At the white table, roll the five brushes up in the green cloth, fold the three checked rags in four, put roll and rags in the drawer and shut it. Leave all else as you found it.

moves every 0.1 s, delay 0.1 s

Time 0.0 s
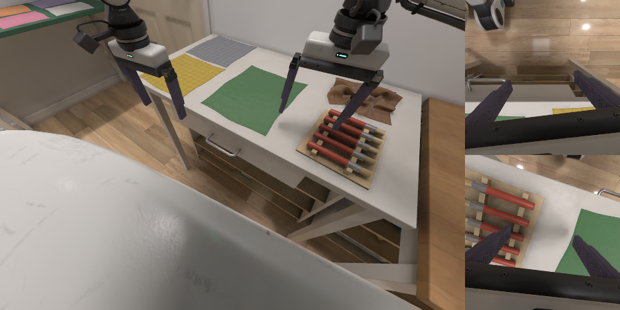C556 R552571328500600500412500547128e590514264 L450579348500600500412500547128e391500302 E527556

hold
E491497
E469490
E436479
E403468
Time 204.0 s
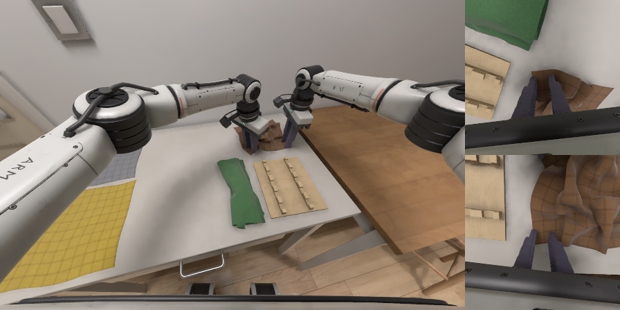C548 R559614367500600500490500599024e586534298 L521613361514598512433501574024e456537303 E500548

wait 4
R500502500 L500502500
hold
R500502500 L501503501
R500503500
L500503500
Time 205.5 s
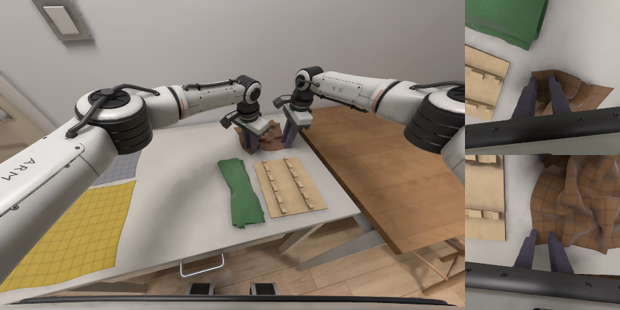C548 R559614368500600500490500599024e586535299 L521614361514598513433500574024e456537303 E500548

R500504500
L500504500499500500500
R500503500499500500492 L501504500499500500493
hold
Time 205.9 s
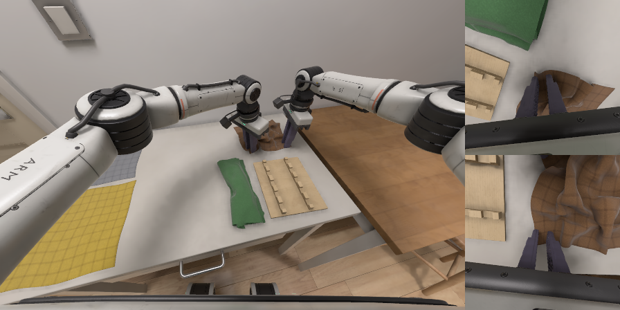C548 R559614368500600500490500599009e586535299 L521614361514598513433500574011e456537303 E500548

R500504500500500500496 L501504499500500500496
hold
R500503500500500500497
L500503500499500500500
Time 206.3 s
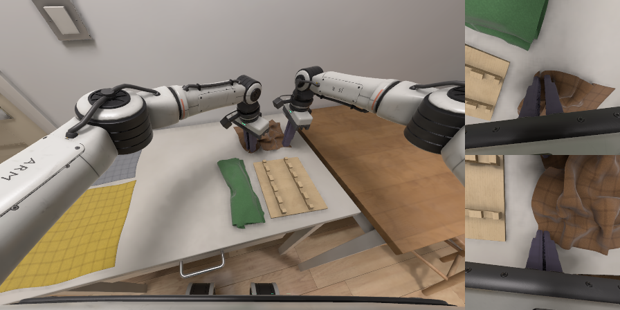C548 R558614368500600500490500599000e586535299 L521614361514598513432500574009e456537303 E500548

L500504500499500500496
R500504500
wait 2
L500503499500500500497
hold
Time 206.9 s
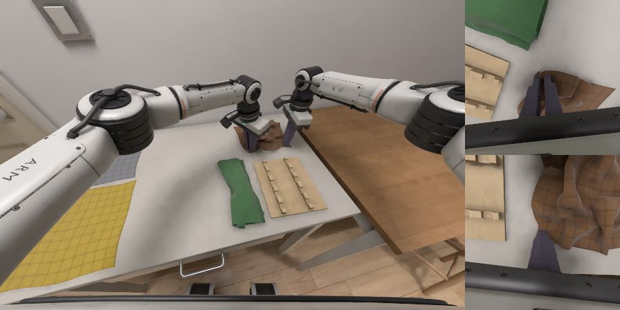C548 R558614368500600500490500599000e586535299 L521614361514598513432500574008e457537303 E500548

L500504500
R500503500 L501504500499500500497
hold
hold
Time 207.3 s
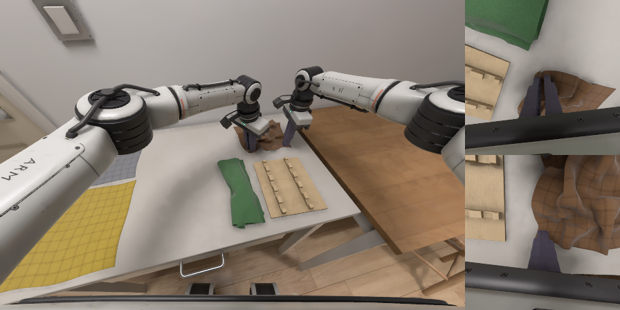C548 R558614368500600500490500599000e586535299 L521614361514598513432500574008e457537303 E500548

R500504500
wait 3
R500502500
hold
R500501500
R500498500
R500494500
R500492501
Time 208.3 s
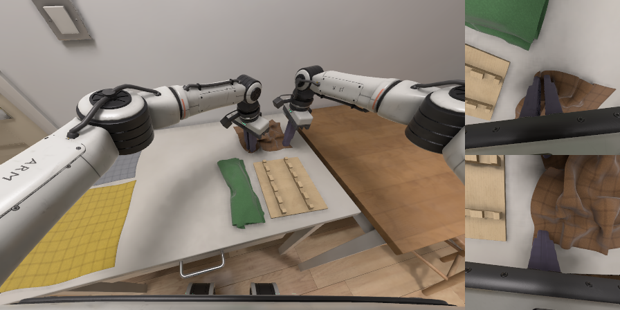C548 R558613367500600500490500599000e586534298 L521613361514598513432500574008e457537303 E500548

R501493501499500501500
R501494501
hold
R500499500
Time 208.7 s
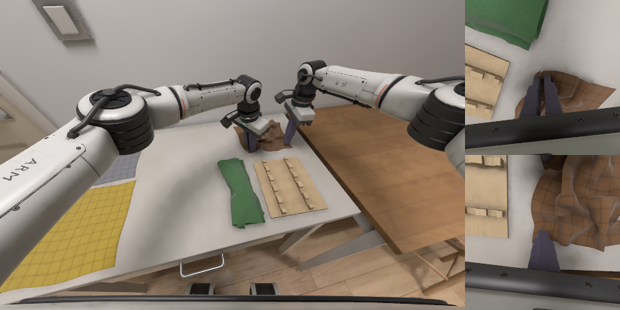C548 R559610368499600499490500599000e586533298 L521613361514598513432500574008e457537303 E500548

R500500500
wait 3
R500501501500499500540
hold
hold
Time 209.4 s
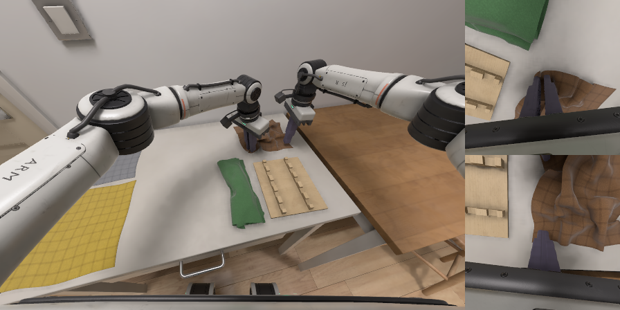C548 R558610368499600500489500599000e586533298 L521614361514598513432500574008e457537303 E500548

R500500500
hold
hold
hold
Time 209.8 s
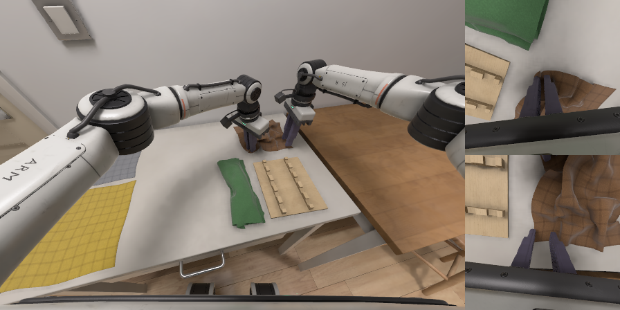C548 R558610368499600500489500599039e586533298 L521613361514598513432500574008e457537303 E500548

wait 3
R500501501
R500502501
R500504502500501499500
R501505504
R500506505
